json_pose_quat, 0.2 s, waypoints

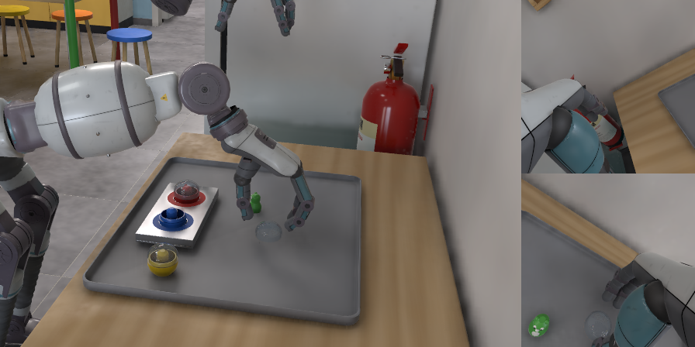R 721 -443 810, -1 0 -100, 98 -17 -1, 57, tips 22 19 153, 34 97 155, 9 97 155. L 661 -34 1048, 0 0 -100, -100 0 0, 119, tips 21 14 152, 30 -130 154, 6 -130 154. Camera 719 -1364 1324, -2 90 -43, 100 4 5
{"right": {"position": [0.721, -0.443, 0.810], "rotation": [0.003, -0.766, -0.643, 0.001], "gripper": 0.057, "thumb": [0.022, 0.019, 0.153], "index": [0.034, 0.097, 0.155], "middle": [0.009, 0.097, 0.155]}, "left": {"position": [0.661, -0.034, 1.048], "rotation": [0.000, -0.707, 0.707, 0.000], "gripper": 0.119, "thumb": [0.021, 0.014, 0.152], "index": [0.030, -0.130, 0.154], "middle": [0.006, -0.130, 0.154]}}

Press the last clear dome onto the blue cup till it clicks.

{"right": {"position": [0.721, -0.443, 0.794], "rotation": [0.002, -0.766, -0.643, 0.001], "gripper": 0.056, "thumb": [0.022, 0.021, 0.153], "index": [0.034, 0.096, 0.155], "middle": [0.009, 0.096, 0.155]}}
